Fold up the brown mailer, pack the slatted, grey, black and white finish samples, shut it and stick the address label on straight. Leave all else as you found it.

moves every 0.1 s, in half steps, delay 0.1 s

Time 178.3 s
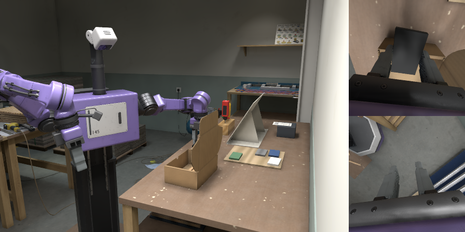C514 R430590445515598509551500414033e352531489 L530621574501600501586500449051e526578654

L465510415497494503500
L477506450
L487504478
hold
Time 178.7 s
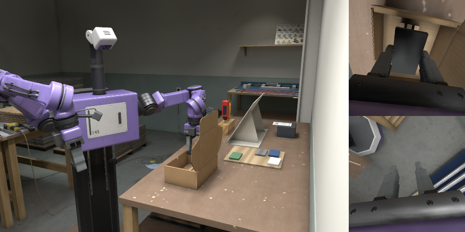C514 R430590444515598509551500414033e352531489 L525622561500600501587500452051e530566645

hold
hold
L500526500
L500554500
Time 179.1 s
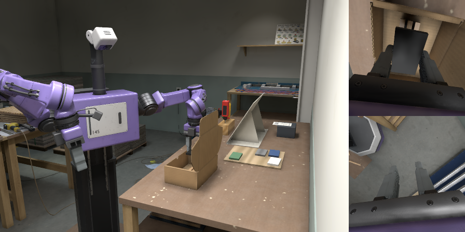C514 R430589445515598509551500414033e352531489 L524622560500600499588500452051e530566645

L499584502
L501594503
L499586504
L499566502
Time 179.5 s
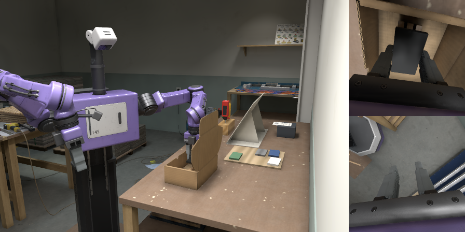C514 R430590445515598509551500414033e352531489 L525636560500600500588500452051e531567643

L497538501
L497516501501500498512
hold
hold
